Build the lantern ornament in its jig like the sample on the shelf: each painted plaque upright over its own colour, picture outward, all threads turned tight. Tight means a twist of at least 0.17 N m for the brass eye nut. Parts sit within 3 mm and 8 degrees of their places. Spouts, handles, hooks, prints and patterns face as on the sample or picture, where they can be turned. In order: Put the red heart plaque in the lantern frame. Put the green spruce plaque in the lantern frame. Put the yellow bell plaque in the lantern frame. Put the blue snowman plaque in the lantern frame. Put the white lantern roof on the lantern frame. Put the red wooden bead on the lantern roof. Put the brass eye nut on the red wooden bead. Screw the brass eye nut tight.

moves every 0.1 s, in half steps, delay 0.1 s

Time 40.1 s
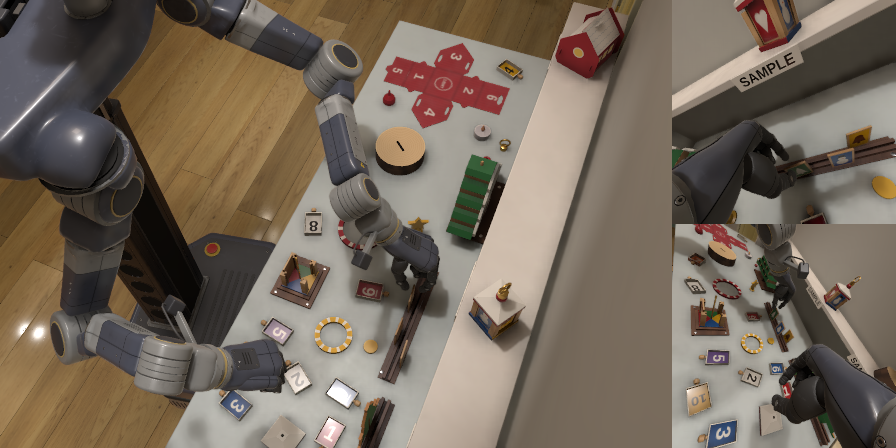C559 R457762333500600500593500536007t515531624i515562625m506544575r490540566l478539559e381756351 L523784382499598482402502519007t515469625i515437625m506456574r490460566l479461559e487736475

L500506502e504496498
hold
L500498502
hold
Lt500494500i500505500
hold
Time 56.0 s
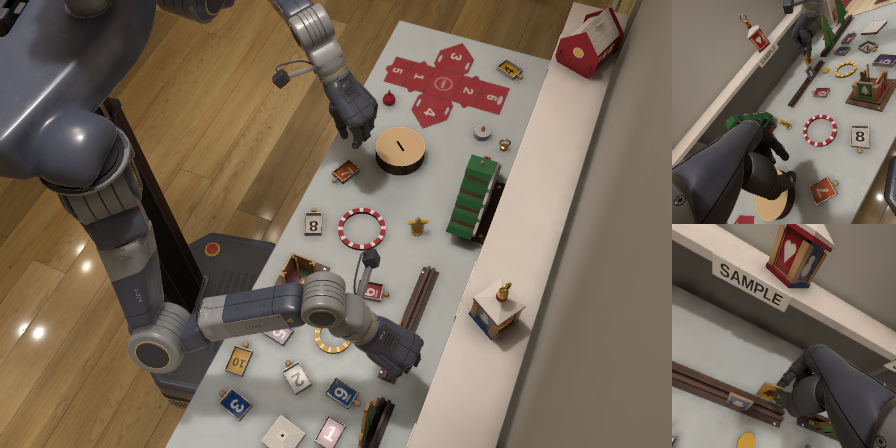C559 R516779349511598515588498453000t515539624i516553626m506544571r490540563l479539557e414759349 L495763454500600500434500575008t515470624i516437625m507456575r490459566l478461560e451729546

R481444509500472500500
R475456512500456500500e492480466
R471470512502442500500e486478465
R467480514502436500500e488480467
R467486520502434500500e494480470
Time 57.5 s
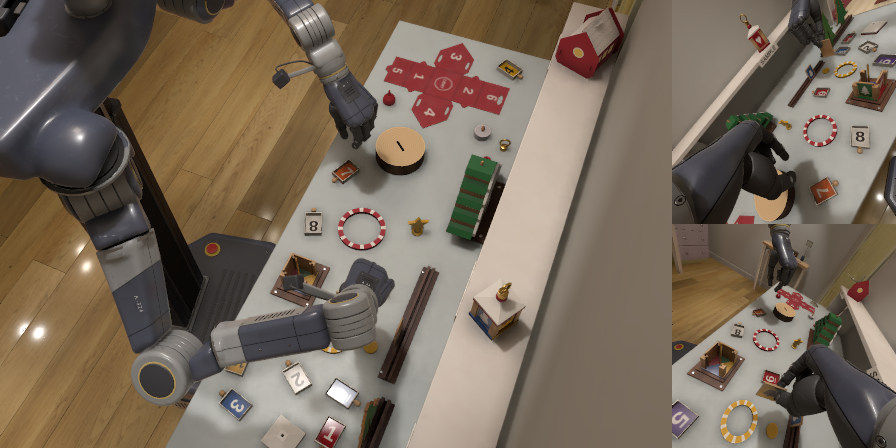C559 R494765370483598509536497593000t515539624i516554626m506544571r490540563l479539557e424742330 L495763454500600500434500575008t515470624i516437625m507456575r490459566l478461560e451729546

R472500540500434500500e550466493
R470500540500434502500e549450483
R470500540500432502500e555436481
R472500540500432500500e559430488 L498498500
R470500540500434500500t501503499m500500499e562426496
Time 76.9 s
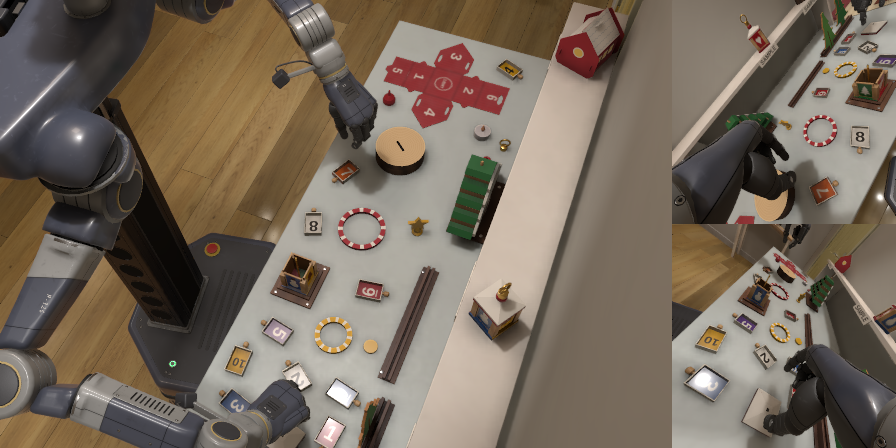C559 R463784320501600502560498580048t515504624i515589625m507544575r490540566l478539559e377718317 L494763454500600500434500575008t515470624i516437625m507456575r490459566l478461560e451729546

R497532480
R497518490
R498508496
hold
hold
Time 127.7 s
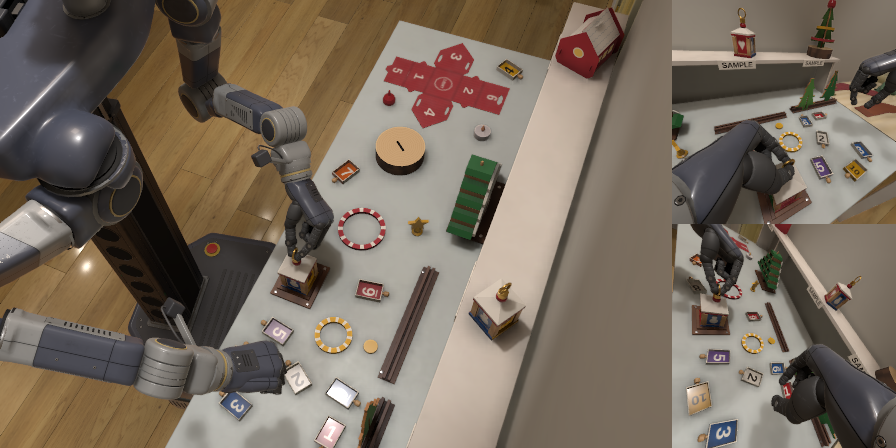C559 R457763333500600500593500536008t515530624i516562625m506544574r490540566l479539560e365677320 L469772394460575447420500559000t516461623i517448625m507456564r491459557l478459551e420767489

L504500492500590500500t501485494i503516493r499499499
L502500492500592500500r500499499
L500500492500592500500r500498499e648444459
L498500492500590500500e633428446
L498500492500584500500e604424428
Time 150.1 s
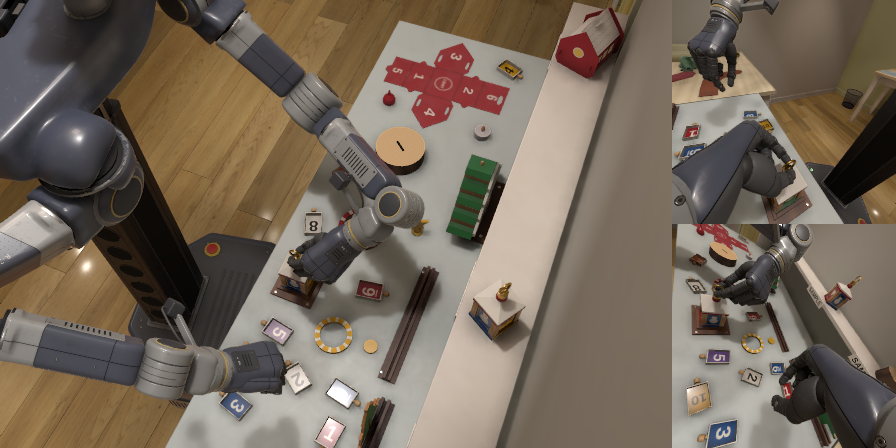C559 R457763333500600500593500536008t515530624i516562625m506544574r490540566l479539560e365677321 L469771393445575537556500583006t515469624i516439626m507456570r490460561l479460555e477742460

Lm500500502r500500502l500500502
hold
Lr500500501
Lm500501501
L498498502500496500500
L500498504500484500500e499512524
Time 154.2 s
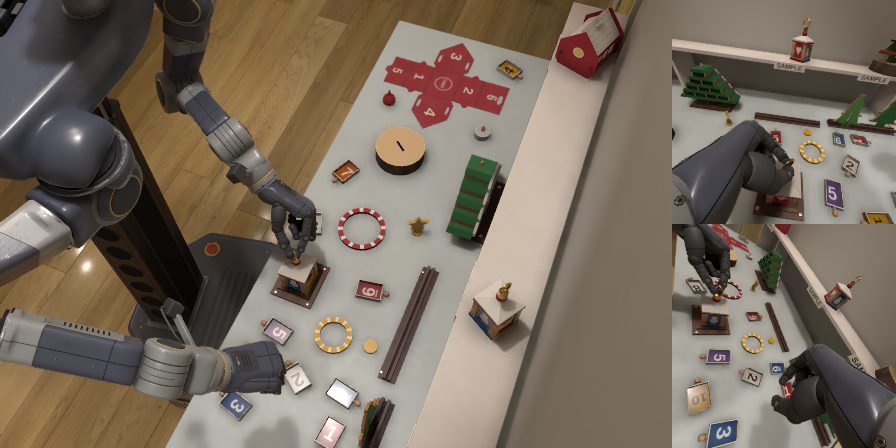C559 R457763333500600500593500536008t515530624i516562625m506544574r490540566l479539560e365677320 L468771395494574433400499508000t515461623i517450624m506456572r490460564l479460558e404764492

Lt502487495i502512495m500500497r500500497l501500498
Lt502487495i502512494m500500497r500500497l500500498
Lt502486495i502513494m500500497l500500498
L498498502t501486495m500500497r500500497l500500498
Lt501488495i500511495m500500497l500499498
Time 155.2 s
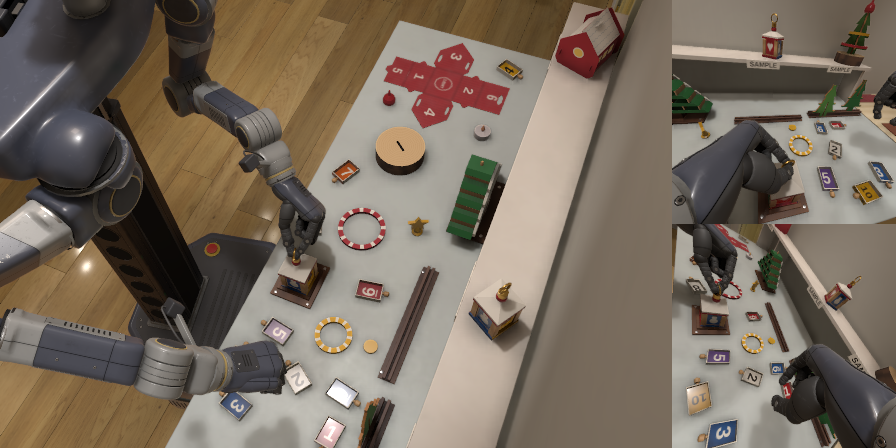C559 R457763333500600500593500536008t515530624i516562625m506544574r490540566l479539560e365677320 L468771395476574437406499534000t515460623i517450624m506456564r490459557l479459552e408765492

L506500498500558500500t501503501i500498501m500501508r500500507l500501506
L506500496500562500500t501499500i500499500m500501511r500502509l501502508
L504500496500562500500t501491497i501507497m500501507r500501506l501502505
L502500496498562500500t501483494i502514494m500499499r500499499l500500499
L502500494498562500500t502483493i503515493m500500497r500500497l501500497
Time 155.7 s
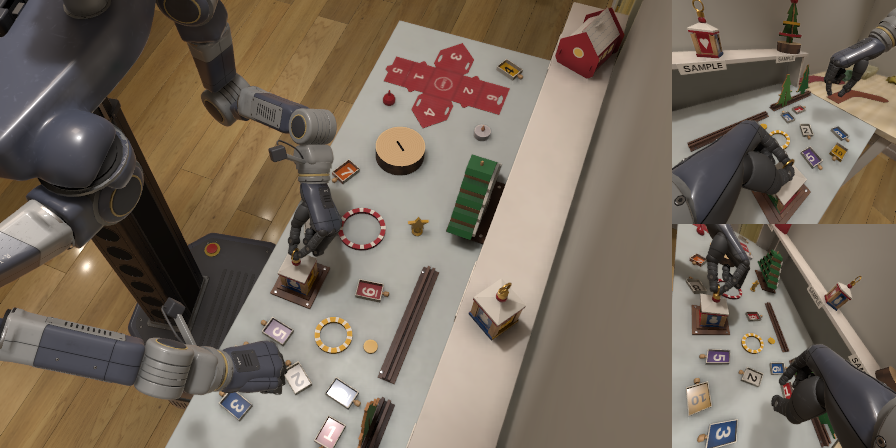C559 R457763333500600500593500536008t515530624i516562625m506544574r490540566l479539560e365677320 L469771394447574459438499579000t515461624i517450624m506457572r490460564l479461558e429768488

L502500494500562500500t502484494m500500497r500500497
L500500494500562500500m500500497r500500497l501499498
L500500494500562500500l500499498
L498498494498562498500m500500497r500499497l500500498
L498498494498560498500m500500497r500499497l500500498
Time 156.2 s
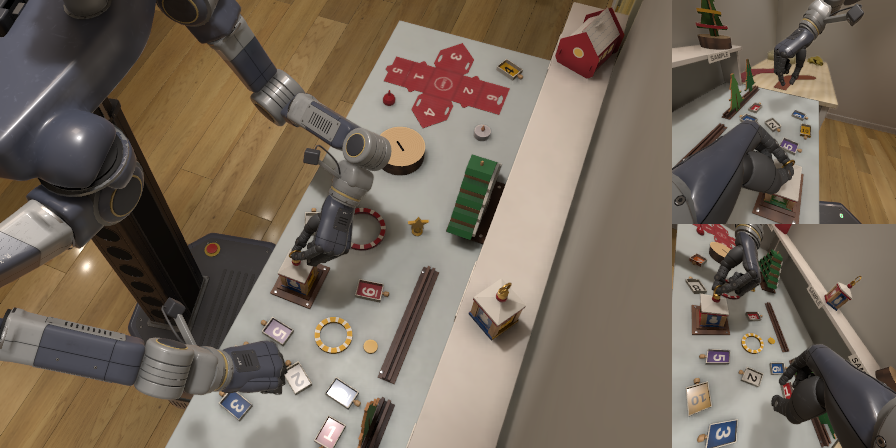C559 R457763333500600500593500536008t515530624i516562625m506544574r490540566l479539560e365677320 L469771394433574496493499600000t515461623i517451624m506456567r490459559l479460554e457761481

L496500494500560500500t502487495i502511495l500499498
L496500494500560500500t501492498i501505498m500499497
L496500494500554500500t501494498i501503499r499499499l500499499
L496500496500544500500i501504498l500499499
L496500498500530498500t501492497i501506498
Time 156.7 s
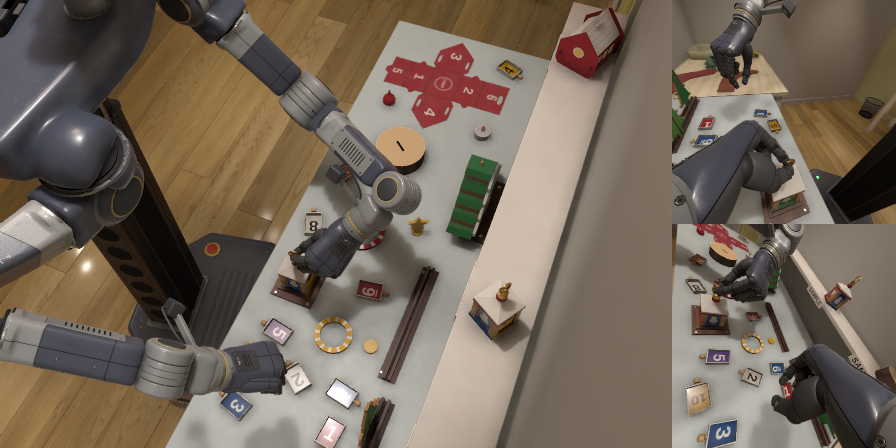C559 R457763333500600500593500536008t515530624i516562625m506544574r490540566l479539560e365677321 L469771393440574531546500589000t515461624i517450624m506455563r490458557l478459552e474747466

L496500502500516498500r500499499
L498500504500506500500t501494498i501505498
L498500502
Lt501493498
Li500505498
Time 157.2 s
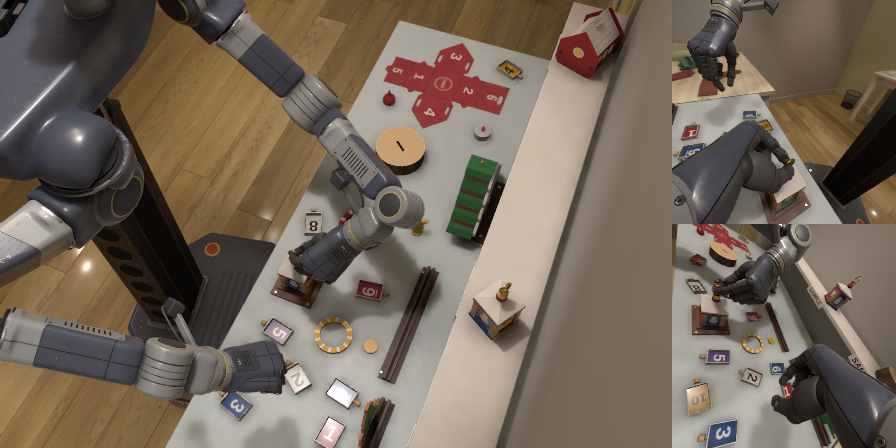C559 R457763333500600500593500536008t515530624i516562625m506544574r490540566l479539560e365677321 L468771393444574538556500583000t516461624i518450624m506455563r490457556l478458551e477742460

hold
hold
Lt500497499i500500499m500502503r500500503l500501501
Lt500501500i500496501m500501507r500501503l501502505
Lt500509500i499488501m500501505r500502507l500502504
Lt500516500i498482501m500500503r500501504l501502506
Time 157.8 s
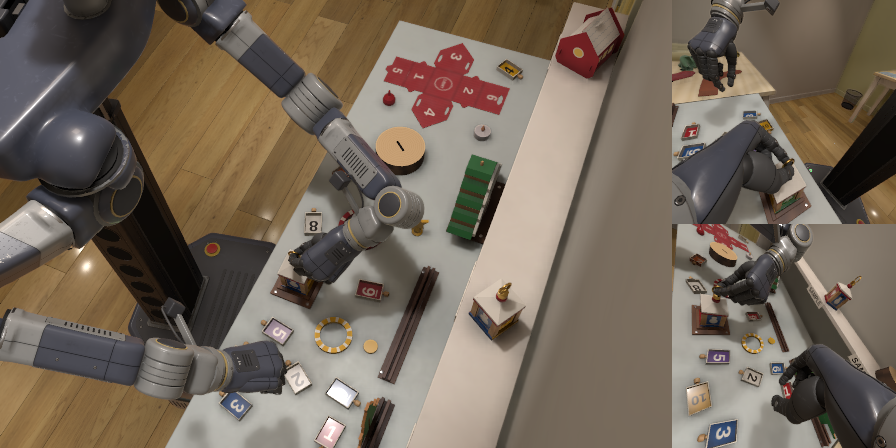C559 R457763333500600500593500536008t515530624i516562625m506544574r490540566l479539560e365677321 L468771393444574538556500583000t515462624i517448625m506457567r490458558l478460554e477742460

Li498484500m500500502
Lt500508500i499490500m500500502r500500502l501500504
Lm500500502r500500502l500500502
Lm500500502
L500498504498494500500m500500502r500500502
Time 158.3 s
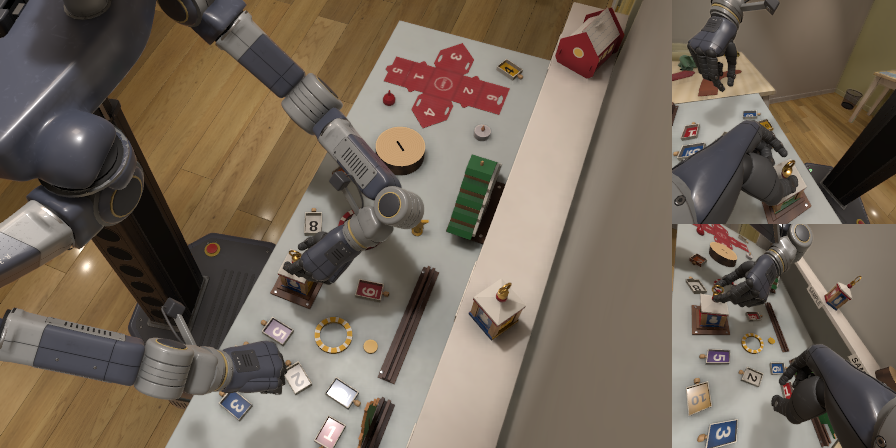C559 R457763333500600500593500536008t515530624i516562625m506544574r490540566l479539560e365677321 L468771393444574538556500583018t515476624i515430625m506457570r490459564l479461559e477742460

L500498504498482500500m500500502
L500500508500464500500m500500502r500501501
L501502512500440500500m500500502r500501501e465556576
L501500514500420500500e436572592
L499498514500408500500
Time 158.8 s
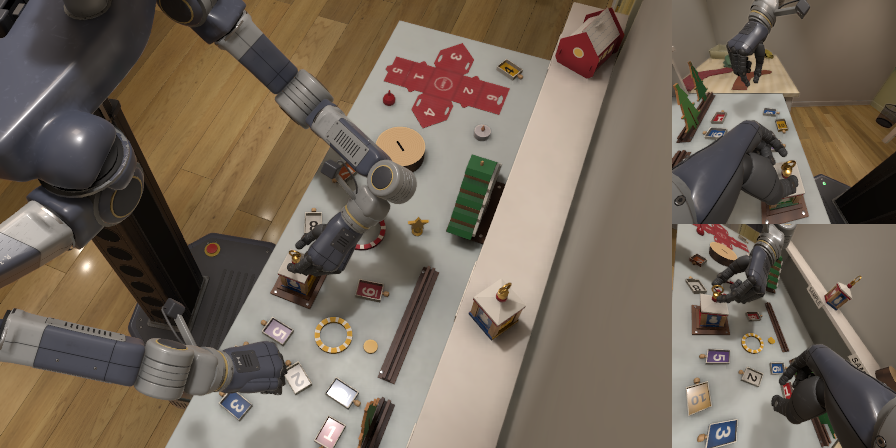C559 R457763333500600500593500536008t515530624i516562625m506544574r490540566l479539560e365677321 L469772393435574515523500597018t515476624i515430625m506457573r490459565l478461559e472750471

L497498514500402500500
L495498512500398500500
L493498512500400498500
L491498511500406498500
L491498511500412500500
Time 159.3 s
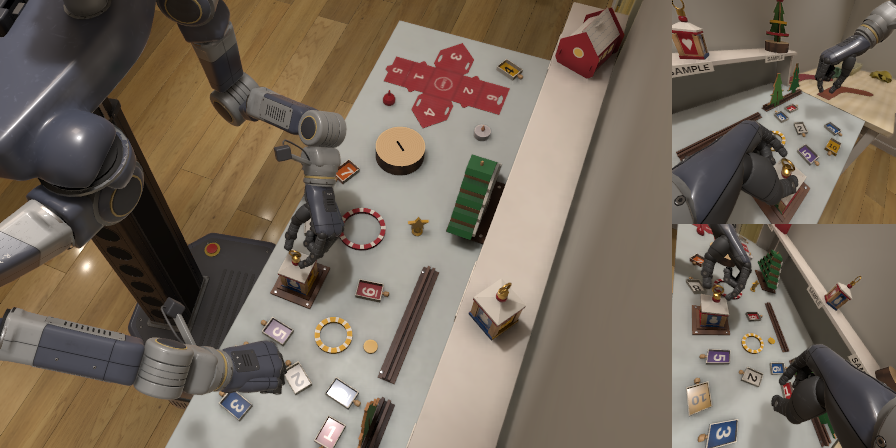C559 R457763333500600500593500536008t515530624i516562625m506544574r490540566l479539560e365677321 L469772394450575456435500576018t515476624i515430625m506457574r490460566l478461559e434767488

L491500509500422500500
L490500507502432500500
L488500505502436500500t500496500i500504500
L488500503500436500500e464490506
L488502501500438500500
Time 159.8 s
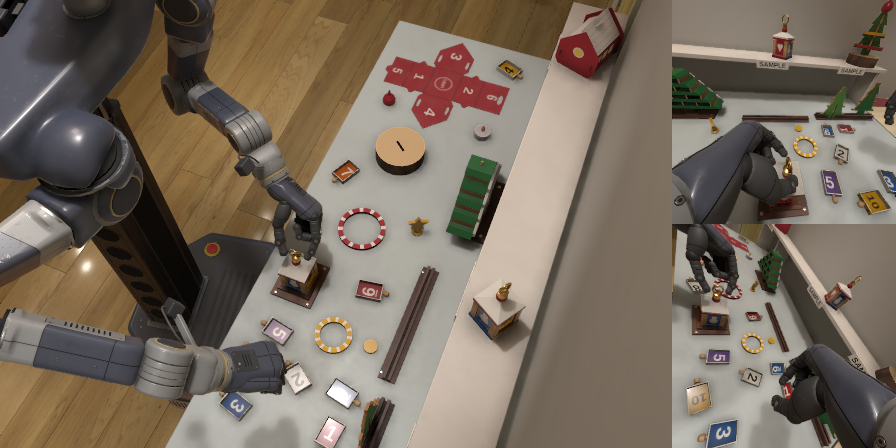C559 R457763333500600500593500536008t515530624i516562625m506544574r490540566l479539560e365677320 L468771395489575434401499516015t515474624i515431625m506457574r490460566l478461559e407765493

L490500501502440498500t500497500i500504500e537510488
L496496502500450498500i500504500e571518486
L500498504500466498500t500497500i500504500e561514484
L498502504500474500500t500497500i500504500
L496502502500476500500i500504500
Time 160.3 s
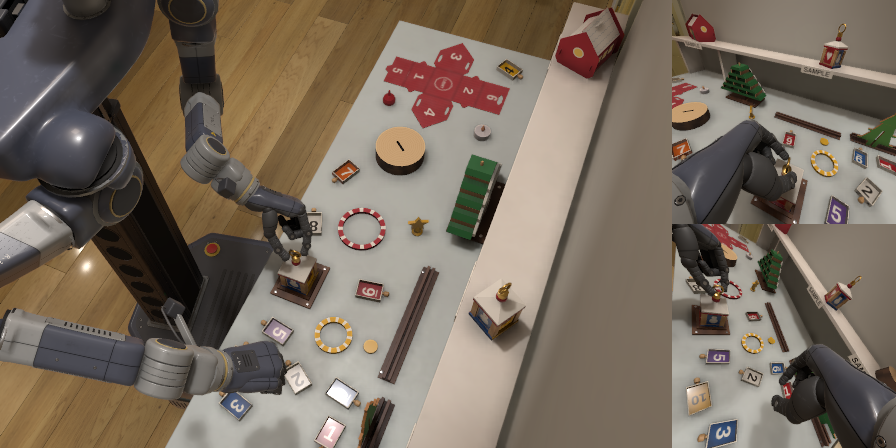C559 R457763333500600500593500536008t515530624i516562625m506544574r490540566l479539560e365677320 L468771395520575436404500471008t516470624i515437625m506457574r490460566l478461559e415767490

L494500500500478500500t499497500i500505500
L492498498500478500500t499497500i500505500
L494498500500478500500t500497500i501505500
L496500500500476500500t500499500i500502499
L496500500500474500500t501493498i501507497m500500499r500500499l501500499
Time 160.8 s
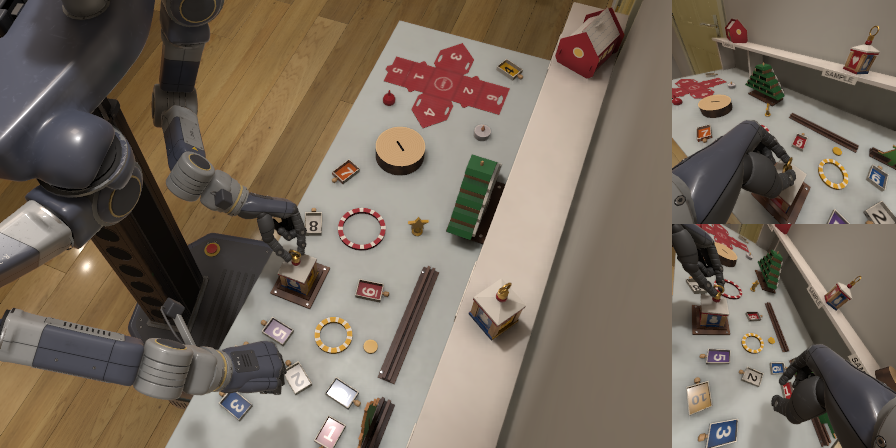C559 R457763333500600500593500536008t515530624i516562625m506544574r490540566l479539560e365677320 L467771395533575443413500450003t515467624i516442626m506457574r490460566l478461559e402764480

L496498500498482500500i501507497m500500497r500500497l501499497
Lt501492498i501507498
Lt500495499m500500497r500500497
Lm500500497r500500497l500500498
L500500504500504500500t500495498i501506498m500500497l500500498
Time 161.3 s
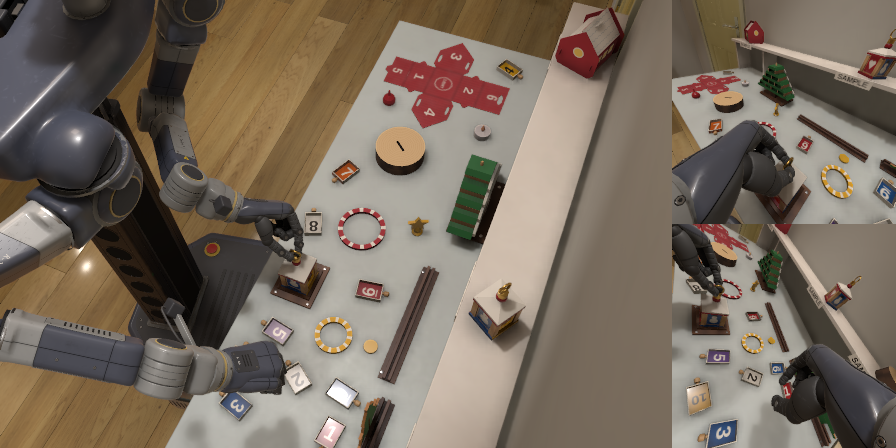C559 R457763333500600500593500536008t515530624i516562625m506544574r490540566l479539560e365677320 L467771395539575446419500441000t516463623i517446624m506457571r490460562l479460556e396761474

L500500502500512500500t500494498i501506498m500500497r500500497l500500498
L502500504500524500500i501506498m500500497r500500497l501499498
L504500506500534500500t500497499i501504499m500500497l500499498e565526552
L504500504500536500500m500500497r500499498l500499498
L502502504500530500500t500496499m500500497r500499498l500499498e579518547
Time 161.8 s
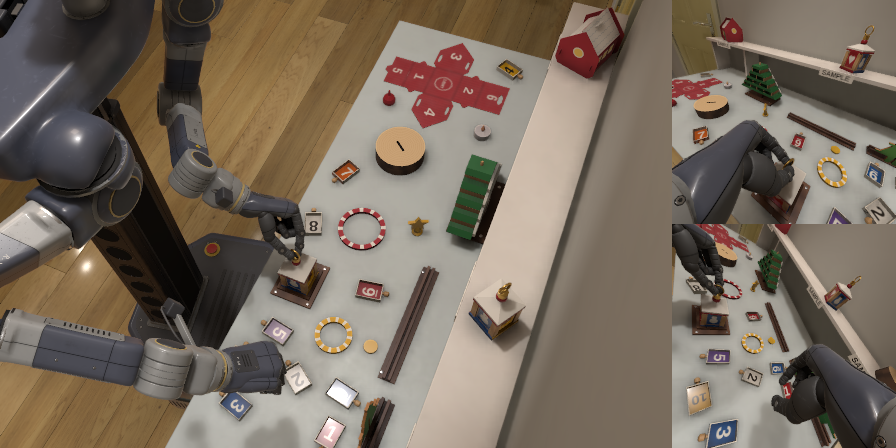C559 R457763333500600500593500536008t515530624i516562625m506544574r490540566l479539560e365677320 L467771395528575439409500458000t516462623i517448624m507456566r490460558l479459553e404764482

L502500502500528500500m500499498e560510538
L502498500500528500500r499499499l500499499
L502498500500536502500m500499499
L504500504500546500500i500504498r500499499
L506500504500552498500r500499499
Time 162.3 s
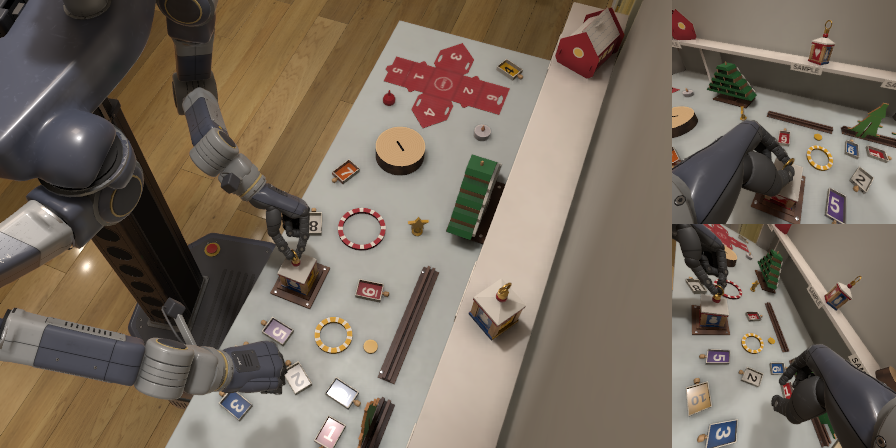C559 R457763333500600500593500536008t515530624i516562625m506544574r490540566l479539560e365677320 L468771395507575434401499489000t516462623i517448624m507455563r490458557l478458551e411766492

L506502504500552500500t500495499i501505498
L508500502500552500500i501505499
L506500500500552500500t500495499
L504500498500552500500
L502500498500554500500t499493498i501507498
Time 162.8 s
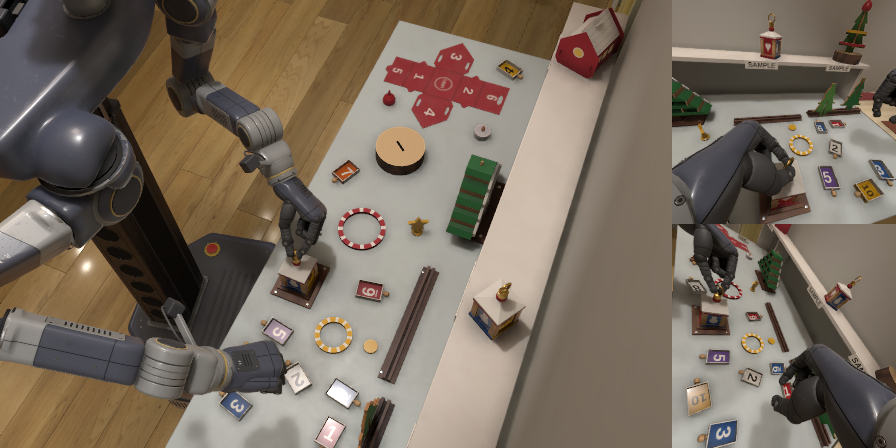C559 R457763333500600500593500536008t515530624i516562625m506544574r490540566l479539560e365677320 L469771395475575438407500537000t517463624i517448625m507455563r490458556l478458551e410766492

L502500496498554500500t499491497i501508497r500499500
L504500496498552500500t499489496i501510496
L504498498500548500500t500488496i502510496
L500498498500544500500t499491497i501508497
L500498500500532500500t499493498i501506497
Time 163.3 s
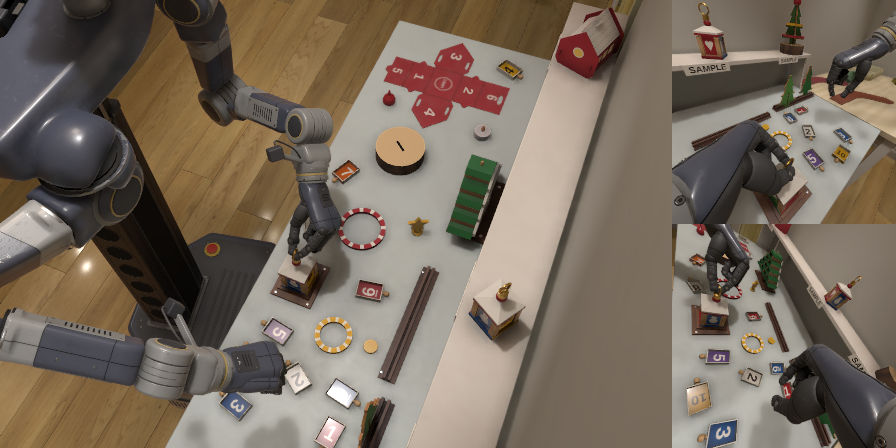C559 R457763333500600500593500536008t515530624i516562625m506544574r490540566l479539560e365677320 L469771394450575456434500575000t517462624i517449625m507455563r490457556l478458551e428768488

L500498502500520500500t499493498i501507497
L498498502498510500500
Lt499491497i502510496
Lt499489496i502512495
Lt499487495i502514494
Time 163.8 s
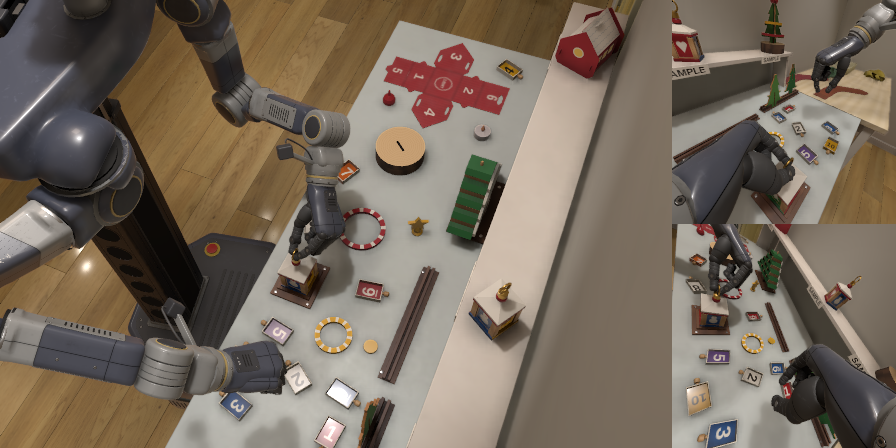C559 R457763333500600500593500536008t515530624i516562625m506544574r490540566l479539560e365677321 L469771394445575463445501584000t516462624i517448625m507455563r490457556l478458551e435767487

Lt500486495i503515493
Lt500485495i503516493
hold
Li502516492
hold
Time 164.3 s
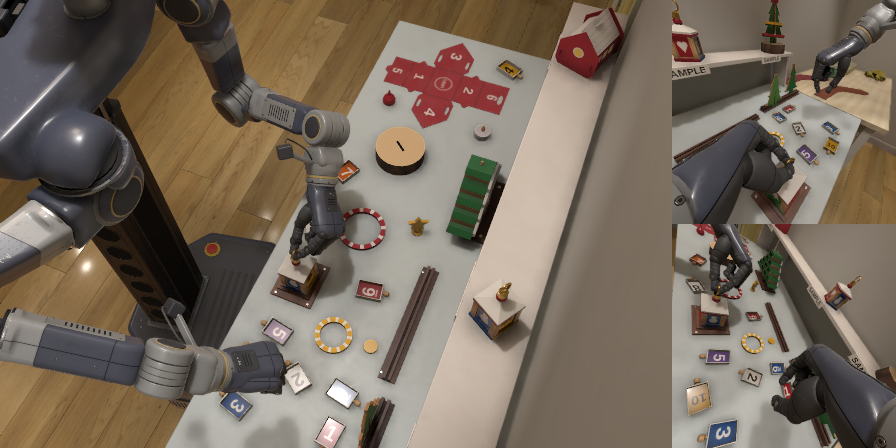C559 R457763333500600500593500536008t515530624i516562625m506544574r490540566l479539560e365677321 L469771394445575463445501583000t516460623i518449625m507455563r490457556l478458551e435767487

L498500500500506502500
L500500500502514502500t501488495i502513495
L500500500502524500500t501489496i502511496
L500500498500534500500t501487495i502513495
L500500496500542500500t501486495i503514494
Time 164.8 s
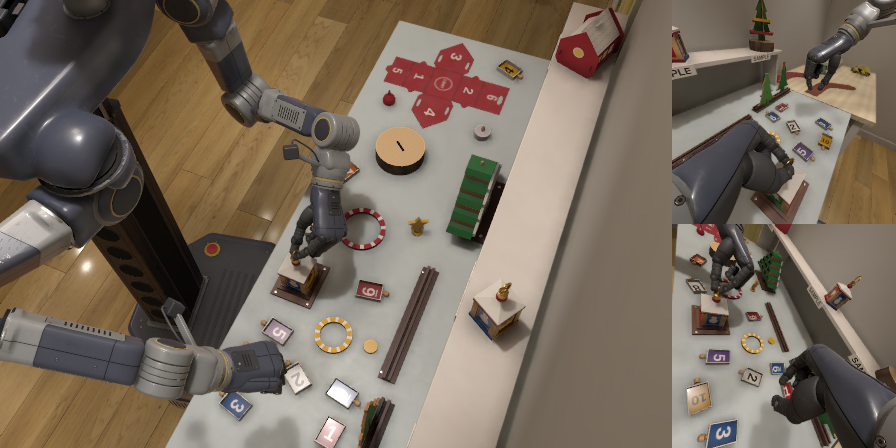C559 R457763333500600500593500536008t515530624i516562625m506544574r490540566l479539560e365677321 L469771394440575471456500590000t516461624i517449625m507455563r490457556l478458551e440766486

L500500494500548500500t501485494i503515493
L500500494500552500500t500487495i502514494
L498498496500552500500t499486494i500515493
L496500496500550500500t500485494i502516493
L496502496502550500500
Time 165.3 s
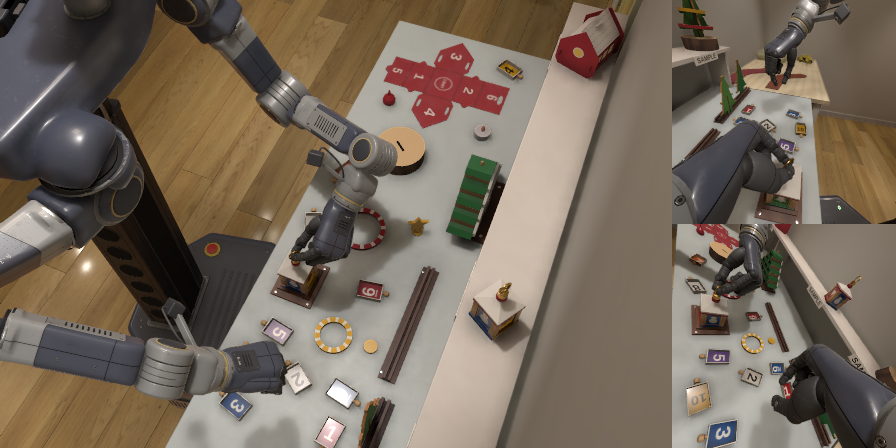C559 R457763333500600500593500536008t515530624i516562625m506544574r490540566l479539560e365677321 L469771393433575501501500600000t516461624i517449625m507455563r490457556l478458551e460759479

L496500496502552500500t500484494
L496500496500552500500
L494500496500546500500t499485494i503515493
L494500498502540500500
L494500500502530500500t499483493i504517492
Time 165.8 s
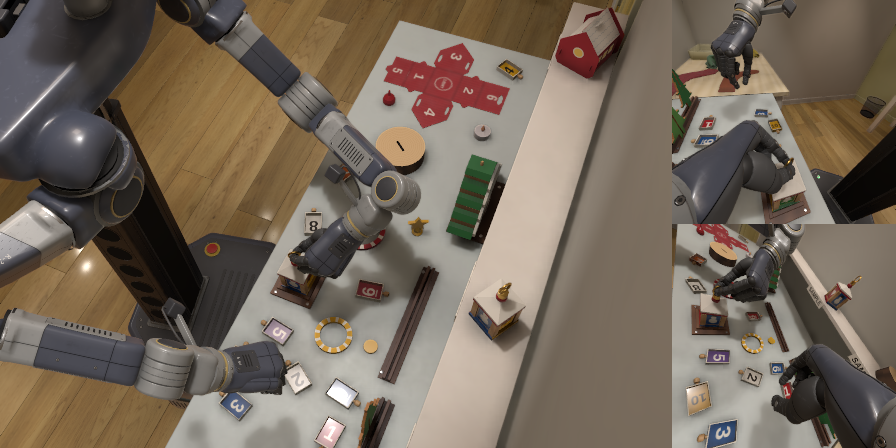C559 R457763333500600500593500536008t515530624i516562625m506544574r490540566l479539560e365677321 L468771393440574531545500589000t517461624i517449625m507455563r490457556l478458551e474747466

L496500502500518500500i503517492
L498500502500510500500
Lt498483493
hold
hold
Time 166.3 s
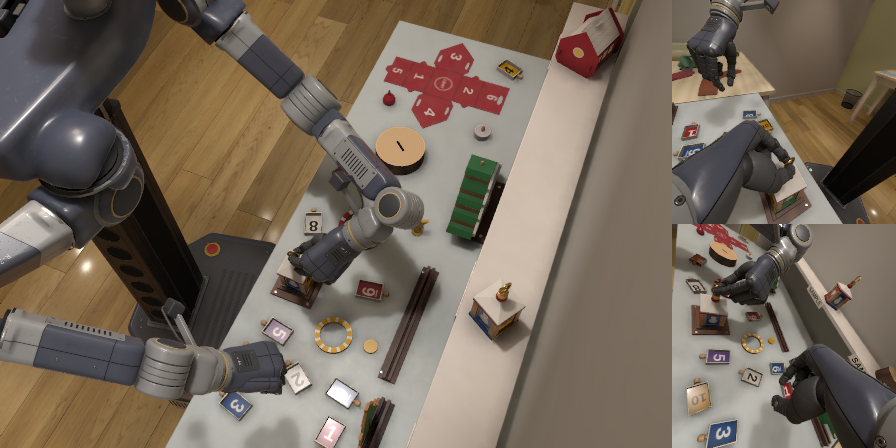C559 R457763333500600500593500536008t515530624i516562625m506544574r490540566l479539560e365677321 L468771393445574538556499583000t517461624i518449625m507455563r490457556l478458551e476742460

hold
Lt498491497i500510496
L498498504t500499500i500501500
Lt500502500i500498500
Lt501503500i501497500
